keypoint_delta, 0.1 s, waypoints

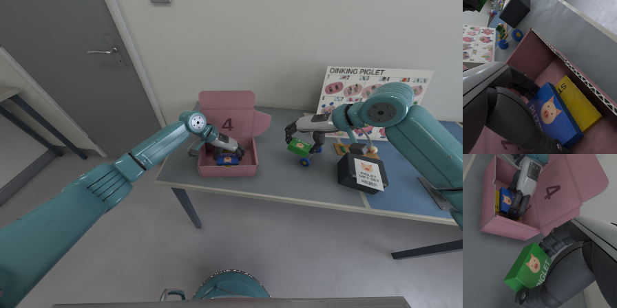R 221 360 343, 7 99 13, -80 -2 60, 57, tips 15 9 124, 20 81 125, 5 82 125. L -13 494 398, 1 99 14, -100 1 -2, 85, tips 15 6 125, 21 -94 125, 4 -95 126. Base. Camera 1284, 0 76 64, 100 0 0

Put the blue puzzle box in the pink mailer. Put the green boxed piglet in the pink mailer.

R500500500489499508511500492t501514499i501492499m500493499 L500503500514500500485500500t500498500i500503500m500502499 B500500500
